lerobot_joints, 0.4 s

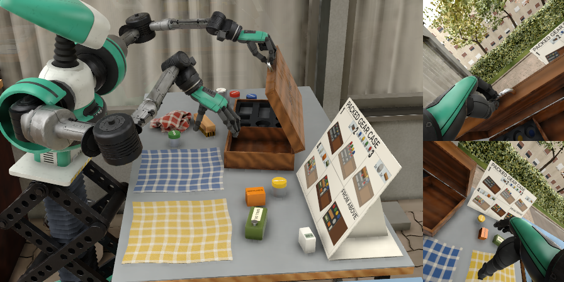R joints 100 26 -77 111 -120 97 -101, 484 7 1044, 0 0 -100, 100 0 0, 96, tips 15 -12 123, 21 106 124, 4 106 125, -13 107 122, -28 104 102. L joints -29 99 48 108 63 -44 42, 595 397 1119, 45 3 -89, -89 -6 -45, 0, tips 16 -45 123, 23 -53 124, 7 -50 124, -10 -43 56, -22 -42 51. Torso joints 234. Base. Camera 755 -1311 1702, -19 87 -46, 98 20 -3
{"right_j1.pos": 99.9, "right_j2.pos": 26.4, "right_j3.pos": -77.3, "right_j4.pos": 110.8, "right_j5.pos": -120.5, "right_j6.pos": 96.8, "right_j7.pos": -100.9, "right_grip.pos": 100, "right_thumb_x.pos": 14.9, "right_thumb_y.pos": -12.0, "right_thumb_z.pos": 123.1, "right_index_x.pos": 21.1, "right_index_y.pos": 105.6, "right_index_z.pos": 124.2, "right_middle_x.pos": 3.9, "right_middle_y.pos": 106.3, "right_middle_z.pos": 125.3, "right_ring_x.pos": -12.5, "right_ring_y.pos": 106.7, "right_ring_z.pos": 121.6, "right_little_x.pos": -28.2, "right_little_y.pos": 104.3, "right_little_z.pos": 102.2, "left_j1.pos": -28.7, "left_j2.pos": 99.0, "left_j3.pos": 48.0, "left_j4.pos": 107.6, "left_j5.pos": 62.6, "left_j6.pos": -44.0, "left_j7.pos": 42.4, "left_grip.pos": 0, "left_thumb_x.pos": 16.1, "left_thumb_y.pos": -44.6, "left_thumb_z.pos": 122.6, "left_index_x.pos": 23.2, "left_index_y.pos": -53.3, "left_index_z.pos": 124.4, "left_middle_x.pos": 6.8, "left_middle_y.pos": -49.9, "left_middle_z.pos": 123.9, "left_ring_x.pos": -9.8, "left_ring_y.pos": -43.1, "left_ring_z.pos": 56.0, "left_little_x.pos": -22.3, "left_little_y.pos": -41.6, "left_little_z.pos": 50.6, "t1.pos": 234.3, "forward.pos": 0.0, "left.pos": 0.0, "turn_left.pos": 0.0}

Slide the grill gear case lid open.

{"right_j1.pos": 99.8, "right_j2.pos": 26.6, "right_j3.pos": -77.3, "right_j4.pos": 111.1, "right_j5.pos": -120.5, "right_j6.pos": 96.8, "right_j7.pos": -100.9, "right_grip.pos": 100, "right_thumb_x.pos": 14.9, "right_thumb_y.pos": -12.0, "right_thumb_z.pos": 123.1, "right_index_x.pos": 21.1, "right_index_y.pos": 105.6, "right_index_z.pos": 124.3, "right_middle_x.pos": 3.9, "right_middle_y.pos": 106.3, "right_middle_z.pos": 125.3, "right_ring_x.pos": -12.6, "right_ring_y.pos": 106.7, "right_ring_z.pos": 121.6, "right_little_x.pos": -28.2, "right_little_y.pos": 104.3, "right_little_z.pos": 102.2, "left_j1.pos": -35.6, "left_j2.pos": 111.2, "left_j3.pos": 50.5, "left_j4.pos": 93.4, "left_j5.pos": 69.3, "left_j6.pos": -37.4, "left_j7.pos": 40.8, "left_grip.pos": 0, "left_thumb_x.pos": 17.3, "left_thumb_y.pos": -59.6, "left_thumb_z.pos": 116.0, "left_index_x.pos": 21.3, "left_index_y.pos": -44.8, "left_index_z.pos": 120.8, "left_middle_x.pos": 5.8, "left_middle_y.pos": -43.8, "left_middle_z.pos": 120.4, "left_ring_x.pos": -9.9, "left_ring_y.pos": -43.2, "left_ring_z.pos": 56.0, "left_little_x.pos": -22.1, "left_little_y.pos": -41.6, "left_little_z.pos": 50.5, "t1.pos": 234.8, "forward.pos": 0.0, "left.pos": 0.0, "turn_left.pos": 0.0}
